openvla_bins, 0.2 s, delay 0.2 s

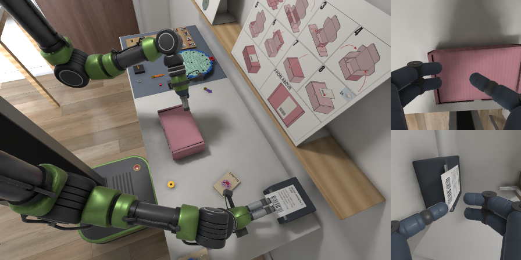R 223 242 590, 91 -12 40, 26 -57 -77, 20, tips 0 -19 129, 12 18 130, -12 18 130. L -37 -107 749, 14 49 86, 19 84 -51, 35, tips 0 27 129, 12 -26 130, -12 -26 131. Base. Camera 723, 3 -53 -85

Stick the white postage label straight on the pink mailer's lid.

139 132 138 133 140 121 40 128 128 128 128 128 128 128 128 128 128 128 128 128 128 128 72 128 128 128 128 128 128 128 128 128 128 128 128
